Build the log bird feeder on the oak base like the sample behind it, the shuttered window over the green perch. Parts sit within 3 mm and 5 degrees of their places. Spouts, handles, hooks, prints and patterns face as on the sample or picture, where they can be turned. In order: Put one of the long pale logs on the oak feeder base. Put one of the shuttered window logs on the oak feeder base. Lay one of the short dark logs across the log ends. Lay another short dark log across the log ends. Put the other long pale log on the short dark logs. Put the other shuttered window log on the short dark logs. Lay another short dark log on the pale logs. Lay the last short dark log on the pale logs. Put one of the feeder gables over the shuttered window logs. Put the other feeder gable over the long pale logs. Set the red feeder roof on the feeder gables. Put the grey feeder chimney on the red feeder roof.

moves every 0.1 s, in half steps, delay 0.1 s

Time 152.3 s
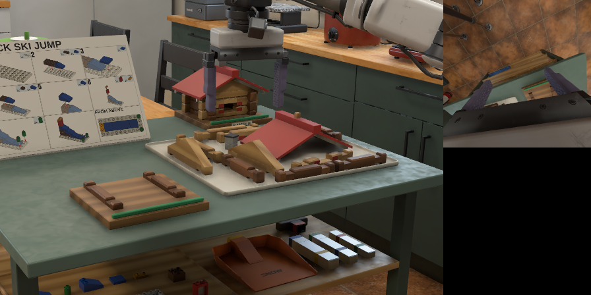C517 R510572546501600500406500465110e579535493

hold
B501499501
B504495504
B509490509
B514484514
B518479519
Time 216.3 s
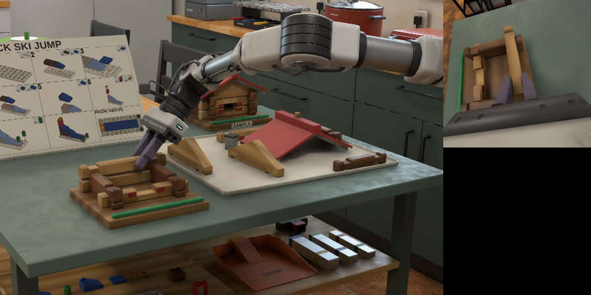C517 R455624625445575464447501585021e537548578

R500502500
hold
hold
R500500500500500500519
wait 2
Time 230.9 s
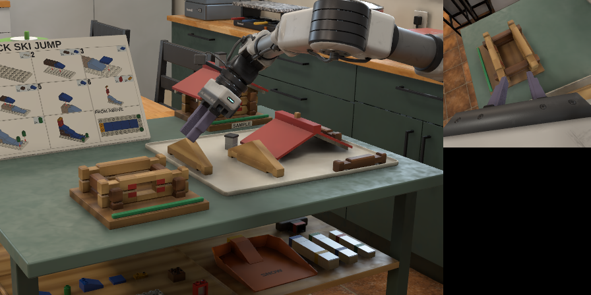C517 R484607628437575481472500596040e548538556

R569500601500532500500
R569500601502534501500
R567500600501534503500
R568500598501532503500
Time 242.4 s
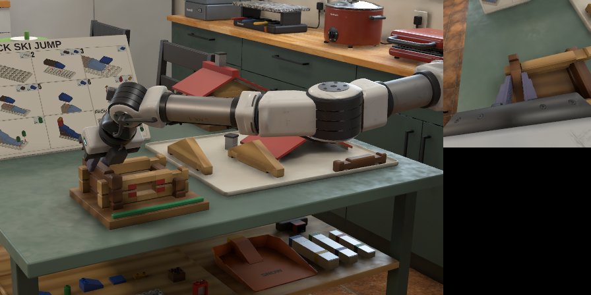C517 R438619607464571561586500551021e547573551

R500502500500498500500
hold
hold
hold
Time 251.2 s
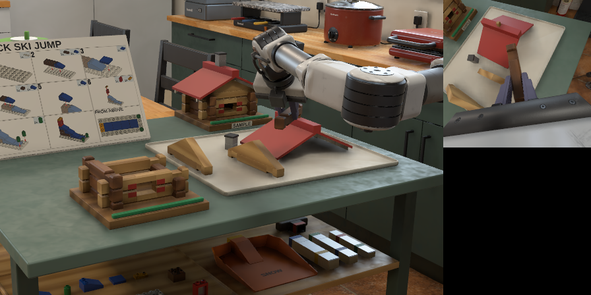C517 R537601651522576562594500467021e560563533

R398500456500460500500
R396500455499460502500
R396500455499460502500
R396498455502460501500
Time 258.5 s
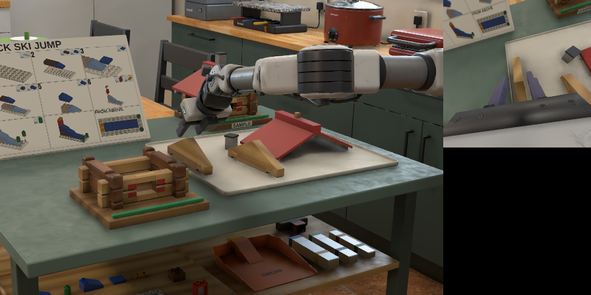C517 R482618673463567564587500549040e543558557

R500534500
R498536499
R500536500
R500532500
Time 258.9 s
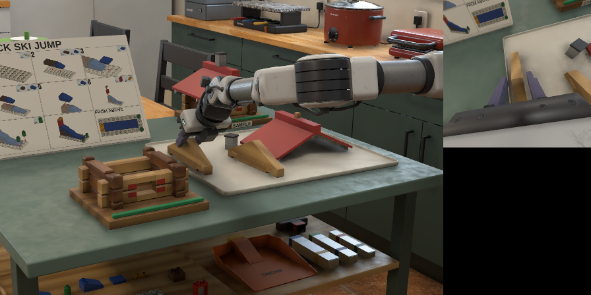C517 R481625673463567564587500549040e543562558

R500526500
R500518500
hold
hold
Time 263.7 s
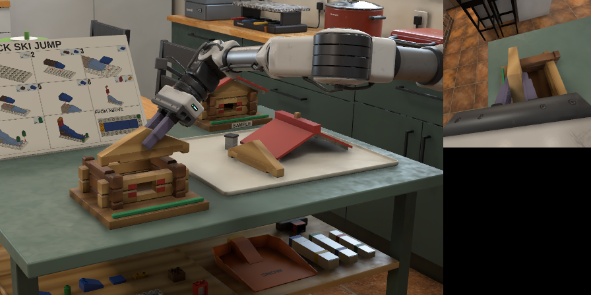C517 R462605600437567461448500585021e548550549

hold
hold
hold
R500506500499498502500
R500510500
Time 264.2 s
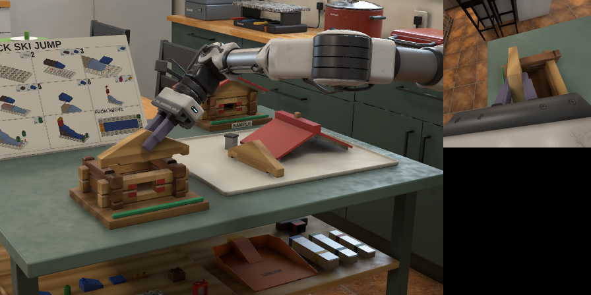C517 R461606600437567461448500585021e548550549

R500516500
R500514500
R500514500
R500512500
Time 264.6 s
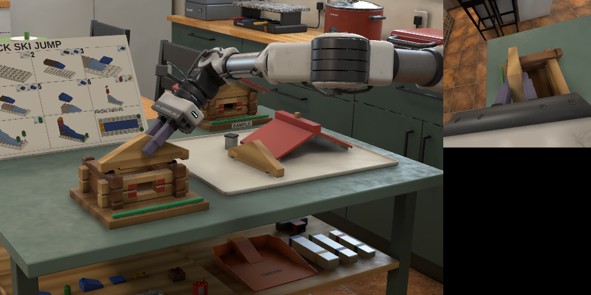C517 R461609600437567460447500585021e548552550

R500512500
R500510500
R500508500
R500508500
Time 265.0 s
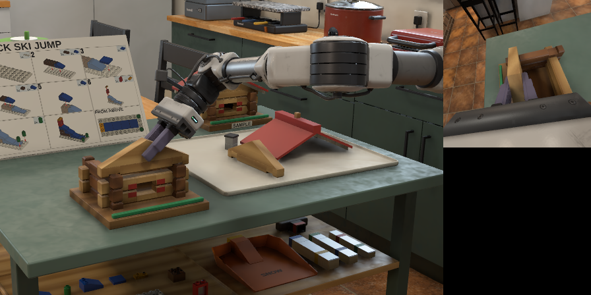C517 R461611600437567460447500585021e548553550

R500506500
R500504500
hold
hold
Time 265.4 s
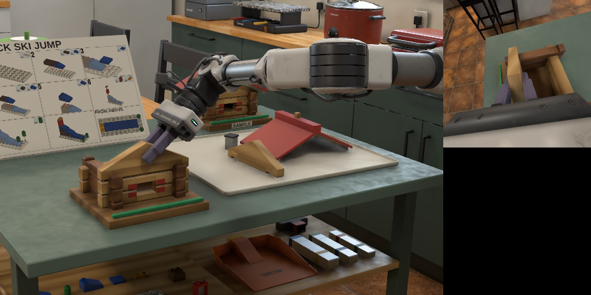C517 R461612600437567460447500585021e547554550

hold
R500500500498500499519
hold
R500500500500500500500
hold
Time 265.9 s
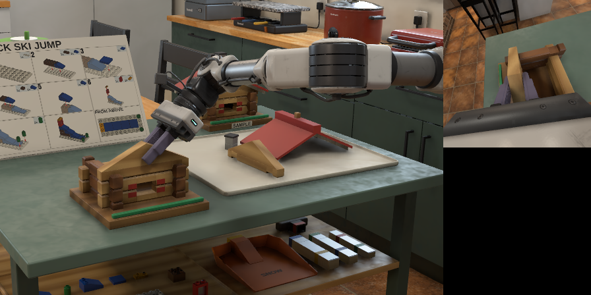C517 R461612600437567460447501585031e547554550

hold
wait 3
R500496500
R500490500
R500476500
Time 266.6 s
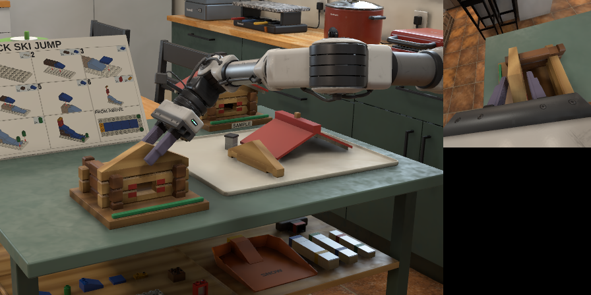C517 R461612600437567460447501585040e547554550

R502464501
R501450503
R504442505500504500500e508460498
R514446516500510500500e512462493
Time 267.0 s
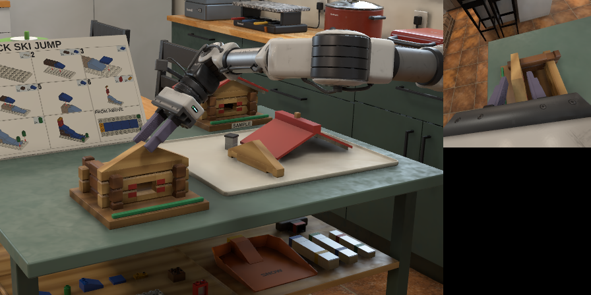C517 R462603600437567461448501585040e548548550

R524456529500518500500
R537476547501528498500
R543488558501536498500
R550496563501540498500
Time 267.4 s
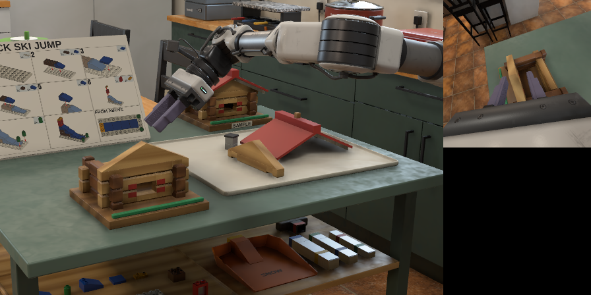C517 R467597607432567470460501592040e551544548

R552500567500542500500
R554502568498542499500
R556502569499542497500
R555500566501542498500
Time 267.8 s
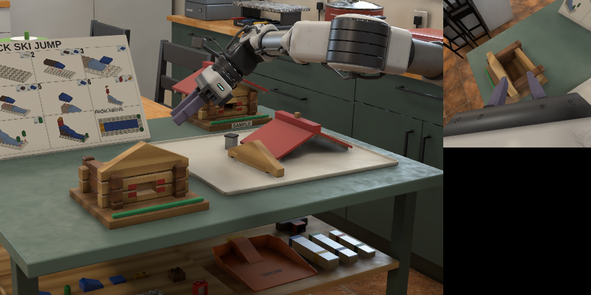C517 R478596621427568491489501599040e554544544

R555500566501542498500e511498486
R557502567501542498500e508496491
R557502567499542497500
R557502567499542497500
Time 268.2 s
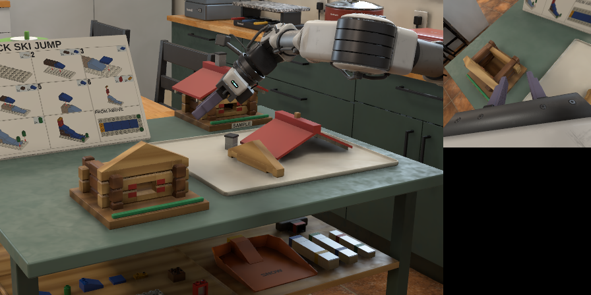C517 R489596634428568513518501598040e556543541

R557504567499542497500
R559512568501542498500
R560520566501542498500e495510504
R559532564501542498500e492514509
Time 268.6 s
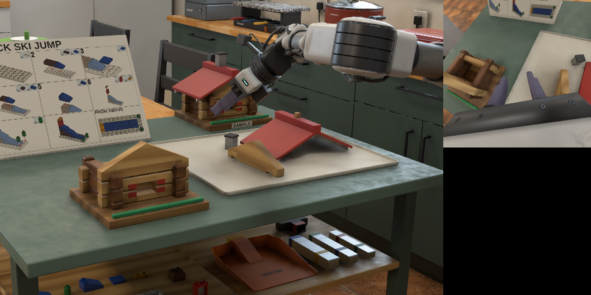C517 R502599650437570535549500587040e555545541

R559542564498542499500e486518510
R561550565498542499500e481526514
R559554564498542499500e479530518
R553552555499536497500e480532520
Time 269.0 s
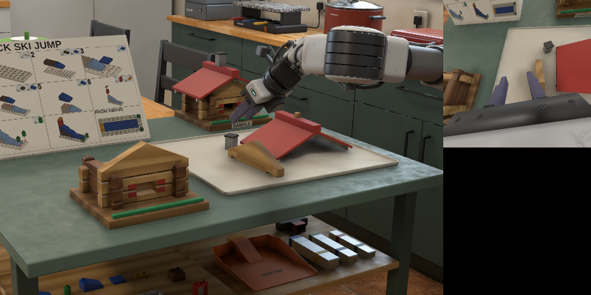C517 R513607661449570549570501572040e553548543

R542546546501530498500e483526520
R528538530500520500500
R516528515500512500500
R506516506
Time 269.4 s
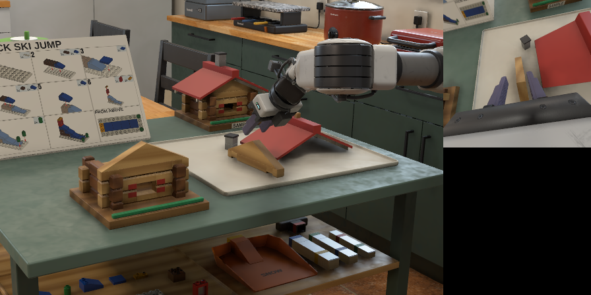C517 R521615669459571558582501558040e549554547

R502506501
R500502500
hold
hold
R500506500
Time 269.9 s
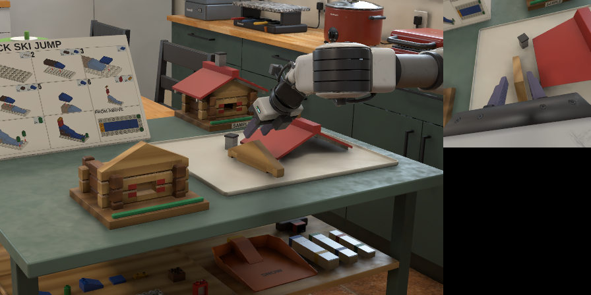C517 R521617670460571558583500557040e549555548

R500512500
R500520500
R500526500
R500532500500498500500
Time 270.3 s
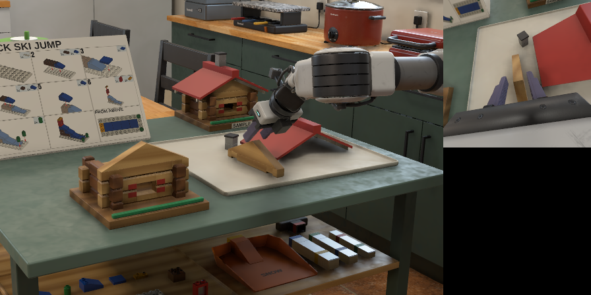C517 R521620670460571558583500557040e549557548

R500534500
R500534500e497520505
R498530499e496516502
R498524499
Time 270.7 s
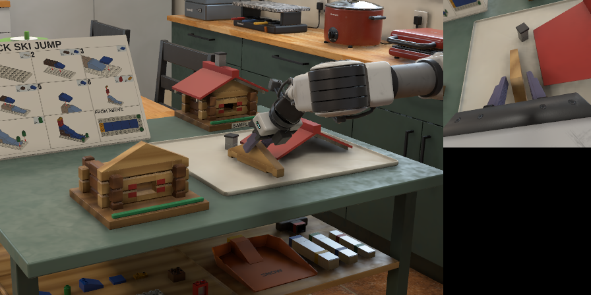C517 R521626670459571558582500557040e548563548

R500516500
hold
hold
hold
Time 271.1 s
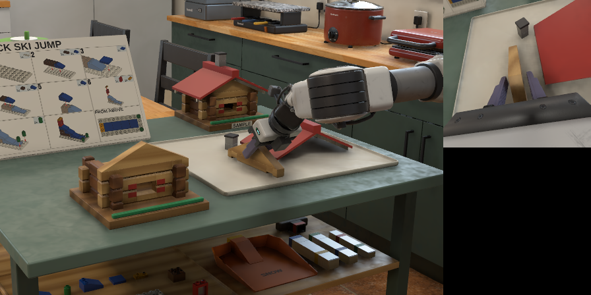C517 R521629670459571558582500557040e548565548

R500500500500500500460
hold
hold
hold
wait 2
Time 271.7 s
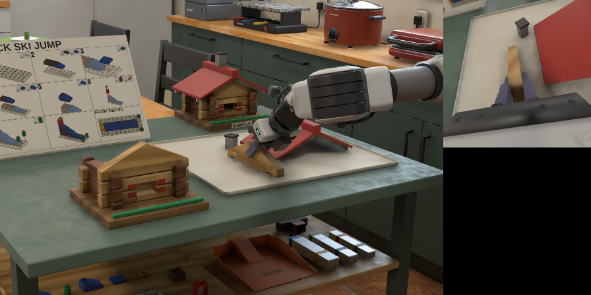C517 R521629670459571558582500557022e548565548

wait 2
R500498500
R497492498
R490478494500494500500
R480462487500488500500
R463442476500478500500
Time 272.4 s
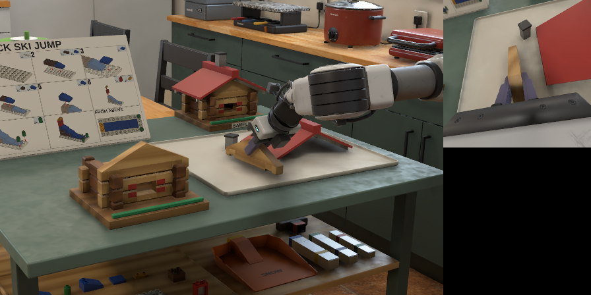C517 R520626669458571557581500559021e548564548

R447428468500470500500e506454494
R435418461500464500500e507446497
R431418459500462500500e507450497
R429428455500460500500e506462499
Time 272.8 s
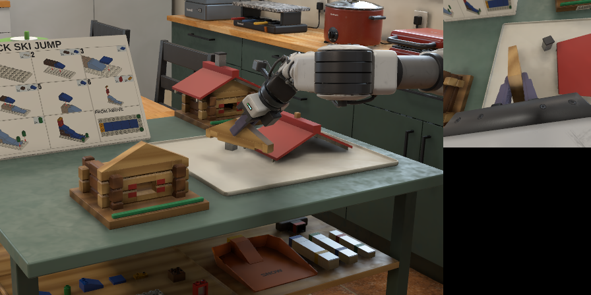C517 R509612662447571547566500575021e549556547

R428440457501458503500e500466507
R429460455501458503500
R431476456500460500500
R431490456500460500500
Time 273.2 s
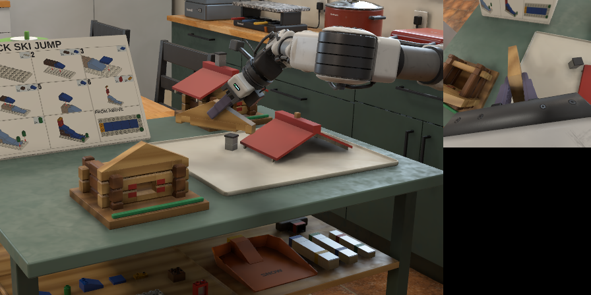C517 R494601653436570530542500591021e550549548

R431496456500460500500
R434500455499458502500
R432500454499458502500
R434500455500460500500e484496533
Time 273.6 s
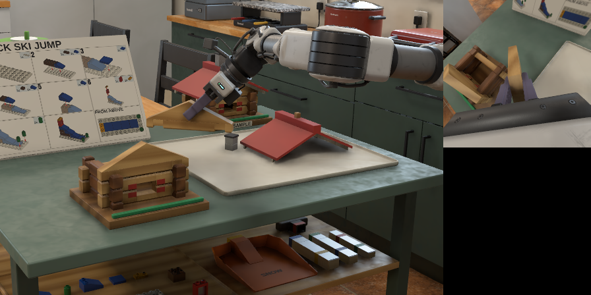C517 R481601644430571510515501599021e547549551

R434500455500460500500
R436498455500460500500
R436498455500460500500
R435498454500460500500
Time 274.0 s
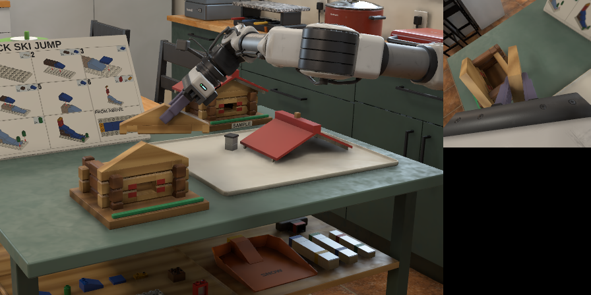C517 R467601634430571490486501599021e544549557

R436500455499460502500
R440500457499460502500
R445502460500462500500
R454506468500470500500
